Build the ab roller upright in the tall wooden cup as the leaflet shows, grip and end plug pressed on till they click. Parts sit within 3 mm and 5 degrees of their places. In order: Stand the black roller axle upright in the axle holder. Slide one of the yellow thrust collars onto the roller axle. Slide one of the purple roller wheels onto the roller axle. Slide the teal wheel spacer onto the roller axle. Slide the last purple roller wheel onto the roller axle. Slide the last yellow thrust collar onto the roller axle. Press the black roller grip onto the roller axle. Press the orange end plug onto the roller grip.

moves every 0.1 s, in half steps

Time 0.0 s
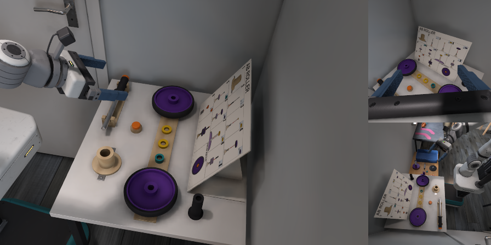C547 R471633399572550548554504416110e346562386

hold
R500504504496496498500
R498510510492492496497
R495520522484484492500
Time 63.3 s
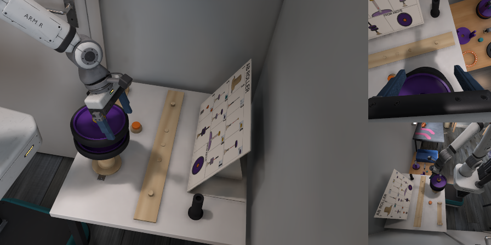C547 R473679403532594490468500405096e386563389

R589544454
R589544452
R587544452500498500500
R587544452
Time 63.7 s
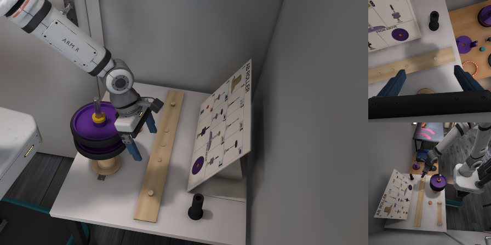C547 R489687395530595490469500405096e406569389

R587544454500500500500
R587544454
R587544452500500500500
R587544452
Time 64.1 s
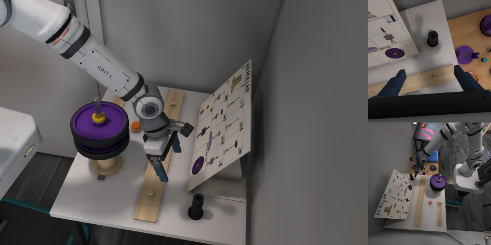C547 R510698384529595491469500405096e423579385

R581550456500500502500
R571556462
R559564470
R543572477
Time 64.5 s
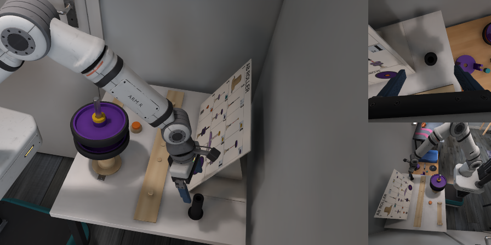C547 R525710376528596491469500405096e438592381

R524570487
R512558494
R504536498
R500516500
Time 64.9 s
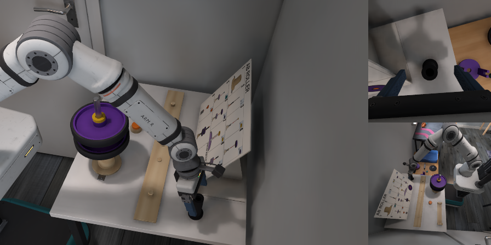C547 R529722374528595491469500405096e445601380

hold
R500500500
hold
R500502500502500500487
R500508500
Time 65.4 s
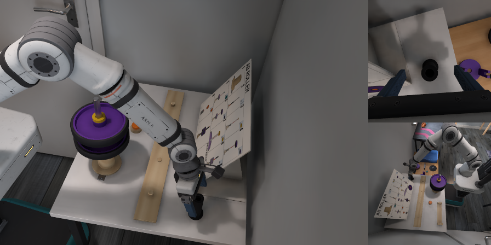C547 R529723374529595491469500405096e445601380

R502514500500500500473
R504516500
R504516500500500500475
R502518498
